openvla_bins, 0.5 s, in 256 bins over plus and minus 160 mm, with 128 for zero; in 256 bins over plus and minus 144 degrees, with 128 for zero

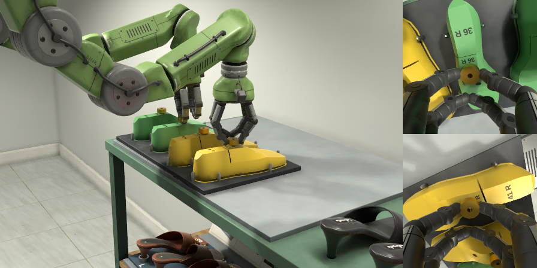R 72 5 1232, -1 93 36, -98 5 -18, 20, tips 18 -18 146, 18 18 147, -18 7 143, -18 -6 143. L -33 -49 1412, 7 95 31, -28 -28 92, 19, tips 19 18 146, 18 -18 146, -18 -6 142, -18 5 142. Base. Camera 474, 0 -96 -29

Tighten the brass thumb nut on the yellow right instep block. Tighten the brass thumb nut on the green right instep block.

141 130 122 128 183 145 12 128 123 130 127 136 131 128 135 131 128 121 131 123 132 114 128 183 145 9 128 132 129 128 123 131 128 123 130 128 132 131 128 128 128
